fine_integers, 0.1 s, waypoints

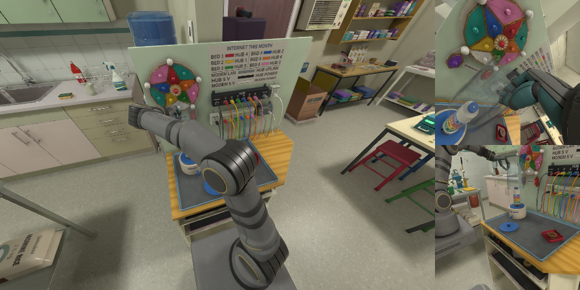R 578 140 399, 31 -24 -92, 73 -56 39, 0, tips 12 32 104, 16 43 105, 4 45 105. Base. Head -18 44. Camera 18 134 767, 68 -22 -69, -31 -95 0
57815,14028,39935,24904,12208,2454,0,1190,3194,10384,1615,4265,10451,381,4547,10509,0,0,0,-3146,7678

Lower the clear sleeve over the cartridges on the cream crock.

58104,14014,36224,25046,11693,2403,0,1628,4905,9677,1651,3206,9992,349,3949,10129,-2,51,3,-3127,7682
